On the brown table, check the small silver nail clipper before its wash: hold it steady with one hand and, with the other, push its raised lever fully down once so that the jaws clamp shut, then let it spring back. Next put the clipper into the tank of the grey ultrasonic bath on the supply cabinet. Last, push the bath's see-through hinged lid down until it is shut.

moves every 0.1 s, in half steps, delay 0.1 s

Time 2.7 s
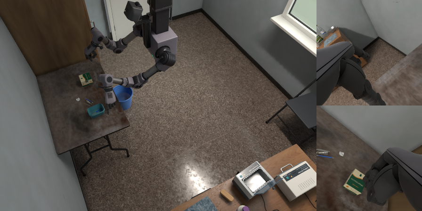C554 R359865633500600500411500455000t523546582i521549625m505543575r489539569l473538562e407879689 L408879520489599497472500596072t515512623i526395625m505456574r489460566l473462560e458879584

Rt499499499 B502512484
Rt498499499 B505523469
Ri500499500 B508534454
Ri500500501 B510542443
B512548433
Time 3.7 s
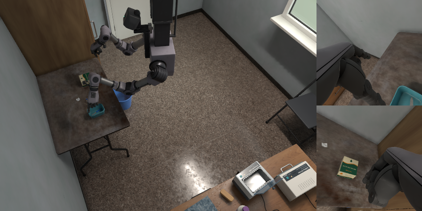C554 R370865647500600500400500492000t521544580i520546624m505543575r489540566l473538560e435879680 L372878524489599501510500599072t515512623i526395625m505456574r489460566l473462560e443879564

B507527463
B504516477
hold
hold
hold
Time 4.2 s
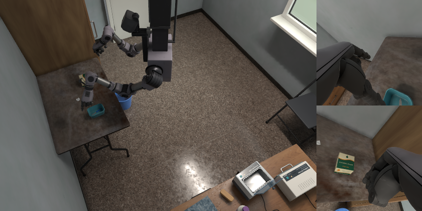C554 R373865649500600500400500500000t521544580i520546624m505543575r489540566l473538560e440879677 L365879527489599502518500598072t515512623i526395625m505456574r489460566l473462560e439879561

hold
hold
hold
hold
R494500492488510499500 L494494501502508499500t500498501i500502501
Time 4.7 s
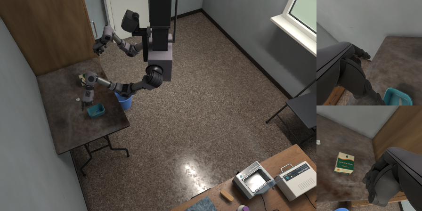C554 R372865649500600500400500500000t521544580i520546624m505543575r489540566l473538560e439879678 L365879527489599502518500598072t515512623i526395625m505456574r489460566l473462560e439879561

R487500482476522496500 L489486501504518498500t500495501i499506501
R478500471463534495500 L483478501503528497500t500491501i499509501
R473500464453542493500 L480476505505536496500t500489501i499510500
R470498463449548488500 L478474505505540496500t500489501i499509500
R471498465449548488500 L478474505503540497500i499510500
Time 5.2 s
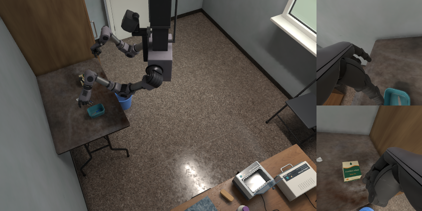C554 R367864640501594465405512530000t521544580i520546624m505543575r489540566l473538560e437878674 L361873528494599508544496590053t515500626i525408626m505456574r489460566l473462560e435877558

R469496466450548487500 L479476507501542497500i499510500
R470498468450550486500 L482478508501542497500t500498498i499511500
R468496468451550483500 L484478507498542496500t500495499i499510500
R469498470450550481500 L484478507497542497500t500492500i499511500
R468498473451548480500 L484482509497542499500t500490500i499511500
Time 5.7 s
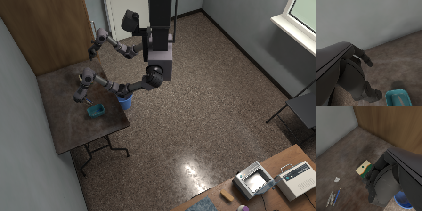C554 R358862630488569429430545555000t521544580i520546624m505543575r489540566l473538560e435877669 L356867530501600508574494567036t515492624i523424626m505456574r489460566l473462560e431873555

R467500476451550479500 L486484508497542499500t500490500i499511500
R468500477452550478500 L486486508496542500500t500491500i499511500
R470502478454550477500 L486486508495542498500t500491500i499511500
R471504480455550474500 L489488509493542499500t500490500i500506500
R471508480454550472500 L489490509494542501500t500489500i500505500
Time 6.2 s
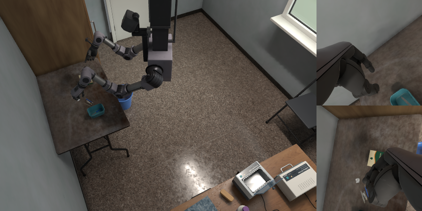C554 R349862623463539416470580551000t521544580i520546624m505543575r489540566l473538560e433877665 L353863532504600502594495533013t515477625i521441626m505456574r489460566l473462560e428871552

R472510482456550472500 L490494511494542501500t500489500
R475512483455550470500 L490496511494542501500t500496499i500503499
R475512485457548469500 L490498511494542501500t500491497i499510496m500500499r500500498l500500498
R477514484456548467500 L490500511492542501500t500499500i500499500m500500501r500500499l500500499
R477518484458548466500 L492502510492540501500t499498501i500497501m500500501
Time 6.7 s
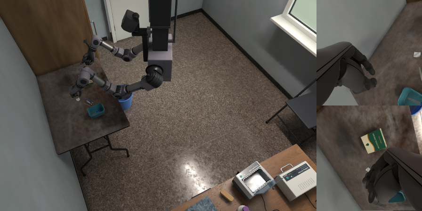C554 R340864619435522427512598518000t521544580i520546624m505543575r489540566l473538560e432877660 L350862535503600494600497495000t515465623i521448624m505456574r489460565l473462559e427870548

R479520483458548466500 L492504512492540501500t500499501r500500501l500500501
R484522483460546465500 L492506512492540501500t501494498i500506497m500500499r500499500l500499500
R485524482459548464500 L493508514492540501500t500499500i500499500r500500501l500500501
R488524483459546464500 L493510514495538502500
R490528483460546461500 L493514514495540502500
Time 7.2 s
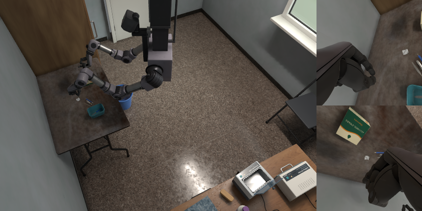C554 R335870615415524453541586469000t521544580i520546624m505543575r489540566l473538560e432877655 L348864538498599486591496459000t515464624i521444625m505456574r489460566l473462560e426869546

R493528479460544461500 L495516513495540502500
R494528476460546461500 L496518515495538502500m500500501
R496530477461544458500 L497520517495538502500
R498532477463544457500 L497522517497538503500
R499530474464544459500 L499524516497538503500
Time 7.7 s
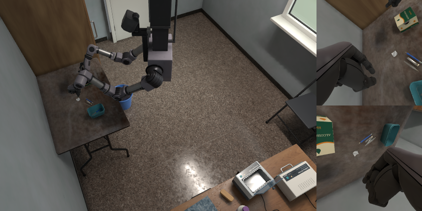C554 R333879610414545478545549425000t521544580i520546624m505543575r489540566l473538560e431877650 L346869542489598483570495429000t515464624i521443625m505456575r489460566l473462560e426870544

R500530471461542458500 L499526516497536503500
R503530472461542458500 L499530518499536503500
R505530472463542457500 L502532519500536504500
R505530467462542456500 L504534518500536504500
R506528464464540455500 L505534520502536504500
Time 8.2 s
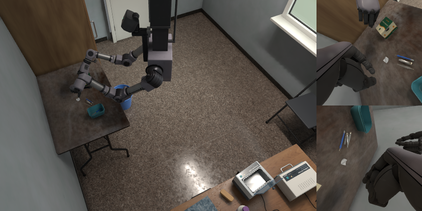C554 R335888603431572489520504402000t521544580i520546624m505543575r489540566l473538560e432878646 L346877547480597487542496409000t515464624i521443625m505456575r489460566l473462560e428872542

R506528464464542455500 L503536521503536503500
R506526464464542455500 L505540522503534503500
R508526464462542456500 L510542522504532505500
R507524462462540456500 L512542521506532504500
R507524462464540455500 L512544521506532504500
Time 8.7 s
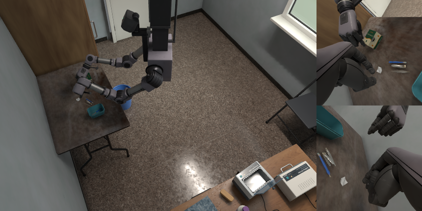C554 R338896592462590482476471408000t521544580i520546624m505543575r489540566l473538560e433879641 L348888554474597497511500401000t515464624i521443625m505456575r489460566l473462560e430875541

R504522461464540455500 L514546522508532503500
R504522461461540454500 L518550525511532504500
R505522463461540454500 L521550526511530504500
R504520461463542453500 L523552527512528503500
R502520462464540455500 L525552526512528503500
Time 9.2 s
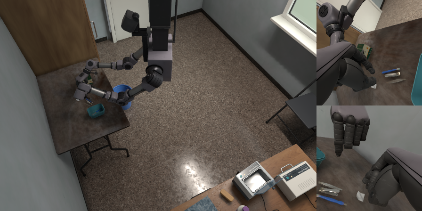C554 R340902581491591459430465437000t521544580i520546624m505543575r489540566l473538560e435880637 L352901561472595514482509402000t515464624i521443625m505456575r489460566l473462560e434879540

R502514471471532465500 L522542519510522502500
R502510479478524475500 L516532515507516501500
R499504489487512486500 L508516507504508500500
R498502496496504495500
hold
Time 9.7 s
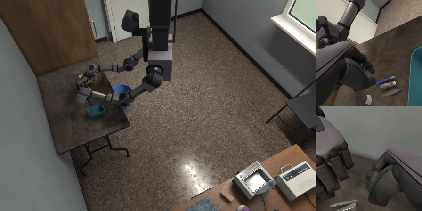C554 R340904576500583444414471457000t521544580i520546624m505543575r489540566l473538560e436880635 L356908565473594522470514406000t515464624i521443625m505456575r489460566l473462560e436881539

hold
R504514498 L498516501
R505528498 L495536502
R507546497 L494558505
R509554496 L494568505500498500500
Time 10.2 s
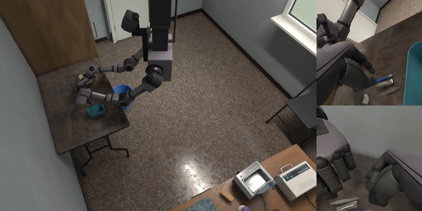C554 R341910575500583445414471457000t521544580i520546624m505543575r489540566l473538560e437881635 L355915565474594522470514406000t515464624i521443625m505456575r489460566l473462560e436881540

R508556494 L494566505
R508548494 L496552502
R506536495 L496534502
R505524498 L498522501
R504516498 L500514500
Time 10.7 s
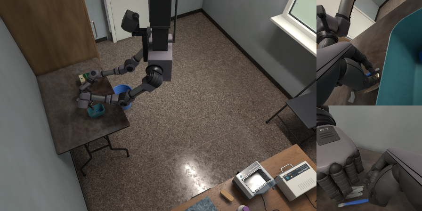C554 R343921574500583445414471457000t521544580i520546624m505543575r489540566l473538560e439883634 L354928566474594522471514405000t515464624i521443625m505456575r489460566l473462560e435881540

R502510499 L500510500
hold
R500502500 Li500501500
hold
hold
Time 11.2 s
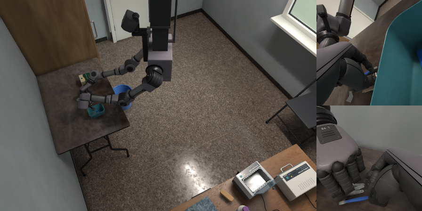C554 R343923574500583445414471457000t521544580i520546624m505543575r489540566l473538560e439883634 L354929566473594522471514405000t515464624i521443626m505456575r489460566l473462560e435881540

Lt501498500i500503499
Lt501494499i500507498m500500498r500500498l500500498
Lt501493498i499508497m500500497r500500497
Lt501493498m500500497r500500497l500500497
Lm500500497r500500497
Lm500500497r500500497l500500498
Lm500500497r500500497l500500498
hold
R502506499502498499500 Lm500500497r500499497l500500498
R505514498
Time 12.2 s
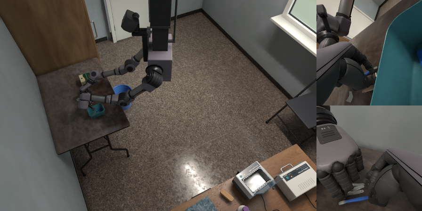C554 R344923574500584445415472456000t521544580i520546624m505543575r489540566l473538560e439882634 L354929566473594522471514405000t514463624i521444625m505456568r489460559l473462555e435881540

R505518498
R504518498 Lm500499498r500499499l500499499
R502518499
R502520499
R504522500 Lt502493498l500499499
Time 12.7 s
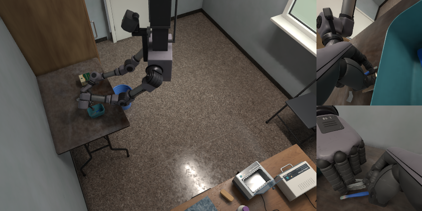C554 R344927573500584445415472456000t521544580i520546624m505543575r489540566l473538560e438882634 L354929566473594522471514405000t514463624i521444625m505455565r488458557l473462553e435881540

R504522500 L502502499
R506524499
R506522499 Lt502495499i500505499
Lt502496499i500504499m500501501r500500501l500500501
Lm500501502r500500502
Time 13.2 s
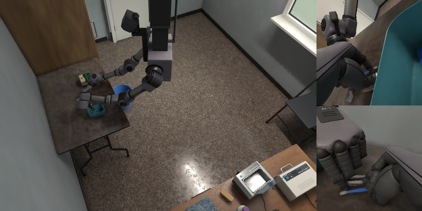C554 R344930573500583445415471456000t521544580i520546624m505543575r489540566l473538560e438882634 L354929566473594522471514405000t515463624i521443626m505456566r488458558l472461553e435881540

Lt501496499l500500502
Ri500502501 Li499506498
Lt501494498i499507498
R506504499 Ll500500499
R504494500 Lt502493498m500499499r500500499
R502482499 Li499507497m500499498l500500498
R497474499 Lr500500498
